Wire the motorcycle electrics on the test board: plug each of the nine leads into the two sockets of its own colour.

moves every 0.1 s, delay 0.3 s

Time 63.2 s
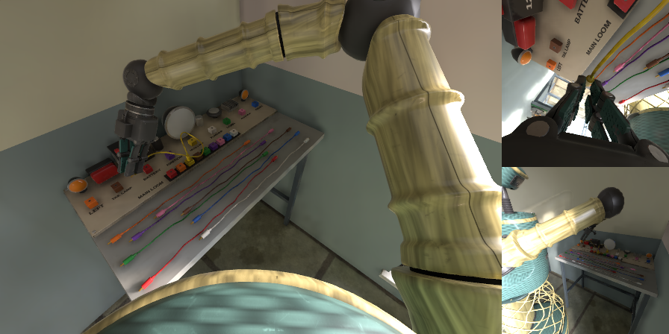C548 R418607348468585459589512455011e550526352

R514499530515488498500e500491495
R514499530515488498500e501490495
R515499530515488498500
R515500529515487499500
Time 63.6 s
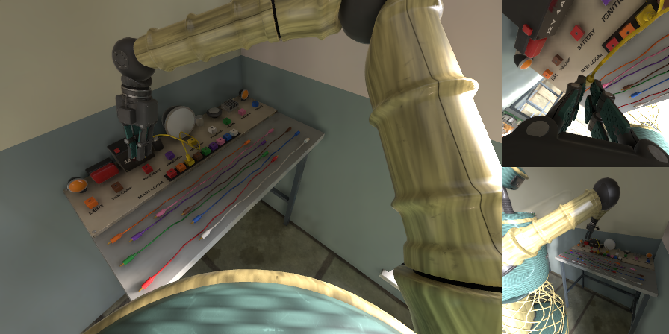C548 R422604360479594473596514476011e548519348

R515500529515487499500
R516500530515488499500e509493496
R515500529515488500500
R516501529515488501500
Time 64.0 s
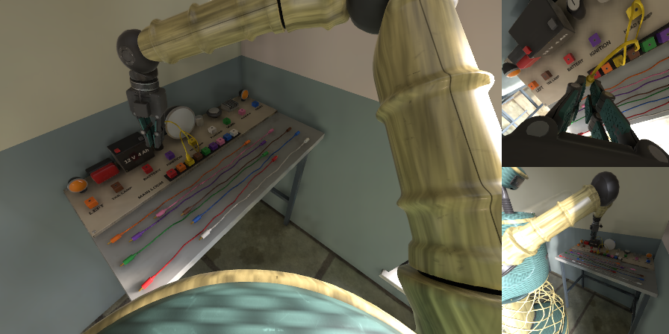C548 R429604373485598491599515498011e549515346

R517501529515488501500e517495497
R516501528514488501500
R516502528514488502500
R515503528515487502500e520499498
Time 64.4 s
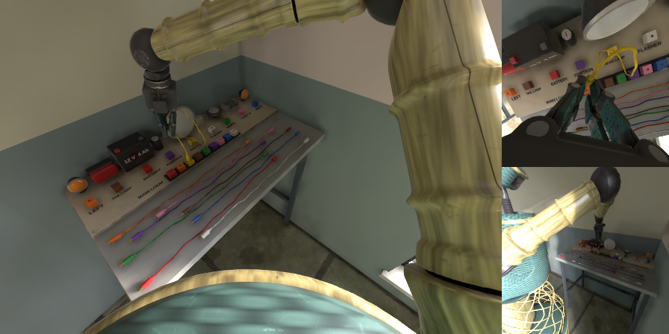C548 R436604386485598511597513520011e554512344

R512508523514488503500e518503501
R509517519513488503500e514505502
R503527514513488503500e506506503
R498533508512490503500e500509505
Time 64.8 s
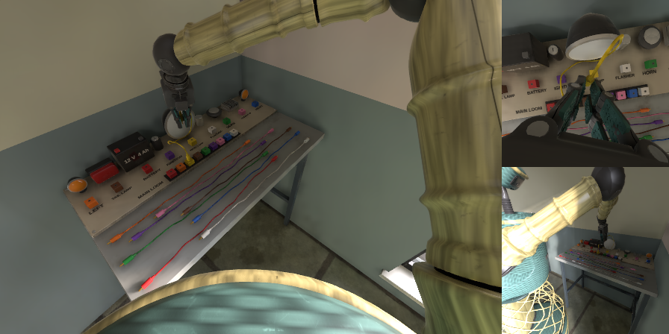C548 R443604399479593529591508540011e562512343

R496530504509492503500
R497522502506494503500
R499512500503496502500
hold
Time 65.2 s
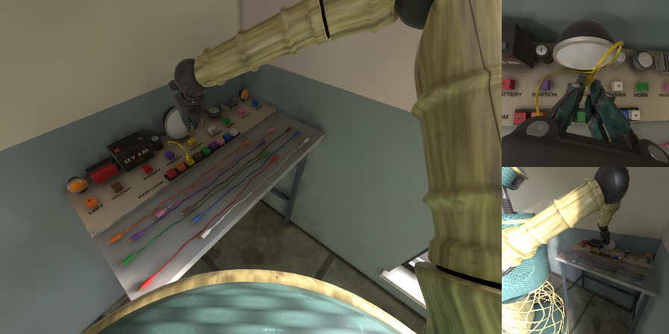C548 R445615406469585542583502556011e565515345

hold
hold
R500507501501501500500
R500516501502501500500
